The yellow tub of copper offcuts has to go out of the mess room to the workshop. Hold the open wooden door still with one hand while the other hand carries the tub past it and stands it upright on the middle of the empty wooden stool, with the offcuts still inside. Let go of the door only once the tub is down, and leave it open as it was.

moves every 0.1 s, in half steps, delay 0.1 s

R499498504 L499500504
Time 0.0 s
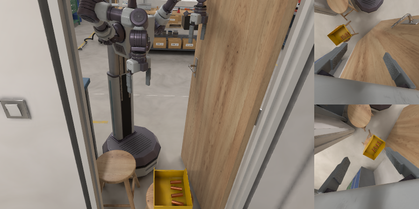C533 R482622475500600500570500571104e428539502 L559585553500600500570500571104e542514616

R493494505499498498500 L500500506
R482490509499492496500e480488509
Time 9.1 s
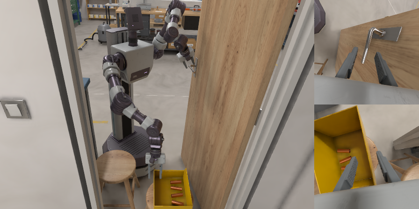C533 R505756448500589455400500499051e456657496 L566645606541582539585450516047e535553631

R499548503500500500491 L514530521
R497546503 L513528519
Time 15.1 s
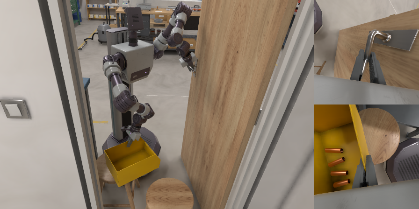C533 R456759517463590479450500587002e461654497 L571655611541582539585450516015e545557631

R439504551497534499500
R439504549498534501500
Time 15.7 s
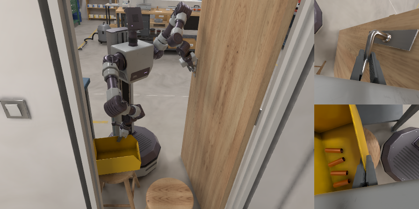C533 R438763532458591495485499599002e448661495 L571655611541582539585450516015e545557631

R485524512496508501500e511522513
R496526506496504499500e516522516
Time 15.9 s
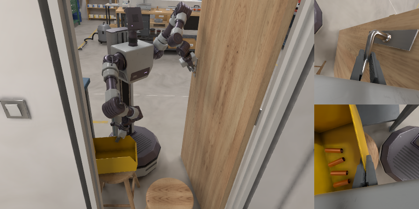C533 R436765534458591497489498599002e445663495 L571655611541582539585450516015e545557631

R499524503e503526514
R498522501e503528516
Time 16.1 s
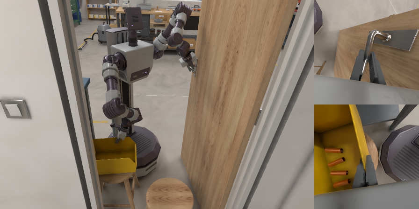C533 R435768535458591498491498600002e446665496 L571655611541582539585450516015e545557631

R497520499e507524514
R499510498e510514511
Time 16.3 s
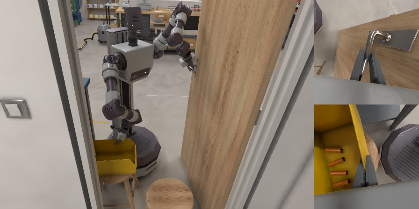C533 R435772535457590497491499600002e445668497 L571655611541582539585450516015e545557631

Re501506504
hold
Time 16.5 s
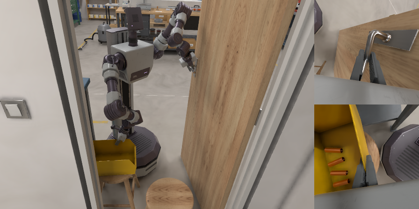C533 R435773535456590496491500600002e447669498 L571655611541582539585450516015e545557631

hold
hold
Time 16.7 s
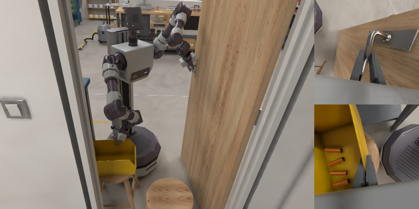C533 R435773535456590496491500600002e446669498 L571655611541582539585450516015e545557631

R501496502
hold
R501496502499500496500
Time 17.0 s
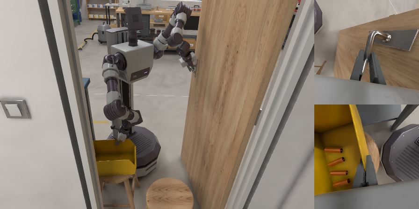C533 R435772535456590496491500600002e446669498 L571655611541582539585450516015e545557631

hold
R500496500499500496500
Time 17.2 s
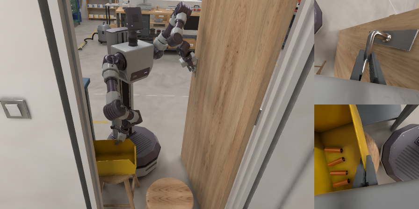C533 R435772535457590496491500600002e446669498 L571655611541582539585450516015e545557631

hold
hold
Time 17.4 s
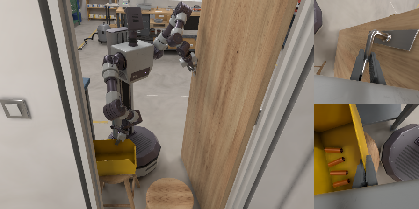C533 R435772535457590496491500600002e445669498 L571655611541582539585450516015e545557631

hold
R501498502499500498520
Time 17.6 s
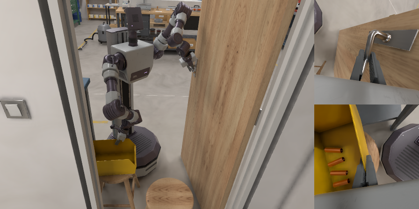C533 R435772535457590496491500600002e445669498 L571655611541582539585450516015e545557631

R501500502501500502500
hold
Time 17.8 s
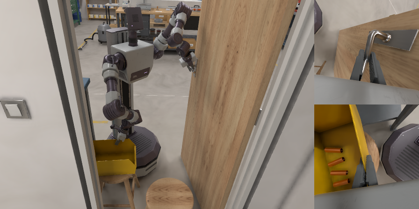C533 R435772535457590496491500600006e445669498 L571655611541582539585450516015e545557631

R498500501
L498498501500500500526
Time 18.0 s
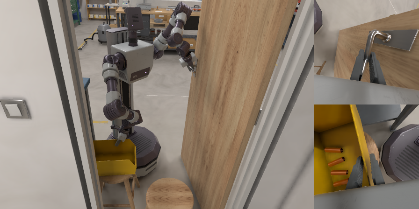C533 R435772535456590497491499600019e446669498 L571655611541582539585450516015e545557631

hold
hold
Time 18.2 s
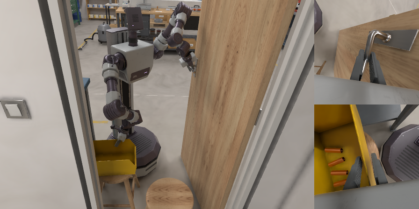C533 R435772535456590497491499600026e446669498 L571655611541582539585450516016e545557631

hold
hold
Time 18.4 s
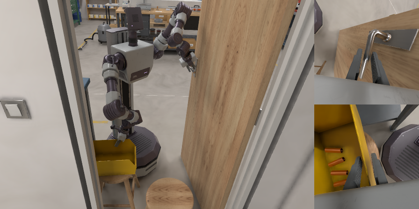C533 R435772535457590497491499600026e446669498 L571655611541582539585450516029e545557631

hold
R501498502498500501503 L499500503500500500504
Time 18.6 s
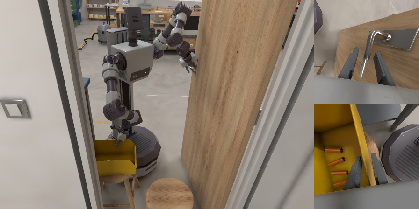C533 R435772535457590497491499600026e446669498 L571655611541582539585450516042e545557631

R501490502 L496494499
R501478502501500502510 L490482495500500500510
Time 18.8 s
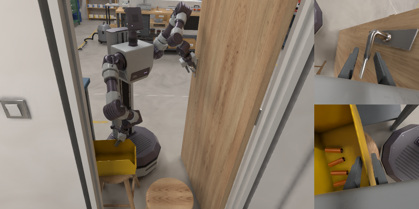C533 R435772535456590496491500600026e446669498 L571655611541582539585450516043e545557631

R502456499 L477470489
R500430500500500500528 L462462482499500498517
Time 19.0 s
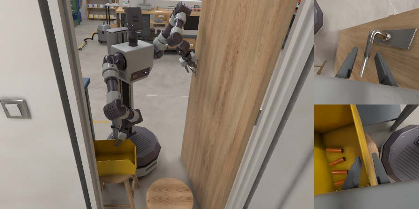C533 R435770535456590496491500600033e446668497 L570653610541582539585450516050e543557631

R500416500e517436481 L450462477
R498412501500502500532e526420482 L440468479500500500515
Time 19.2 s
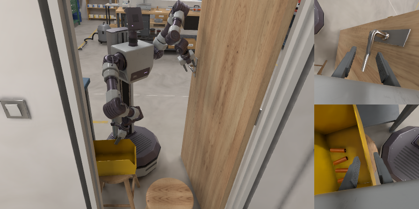C533 R435763535456590496491499600040e446663496 L566649608541582539585450516057e539555631

R498424501e518436490 L448478484
R501444502 L463486490
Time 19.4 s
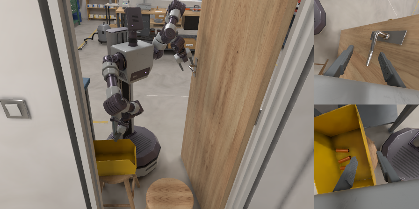C533 R435753534457590497491500600057e449655493 L559646605542582539585449516073e534553629

R501466502 L477492495
hold
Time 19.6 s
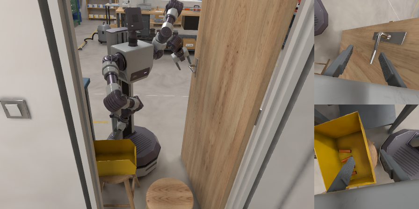C533 R435747534457590497491499600072e449650492 L555644604542582539585450516072e531552629

hold
hold
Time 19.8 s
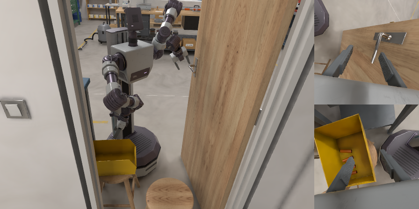C533 R435746534456590497492499600072e449649492 L554643603541582539585450516072e530552629

hold
hold
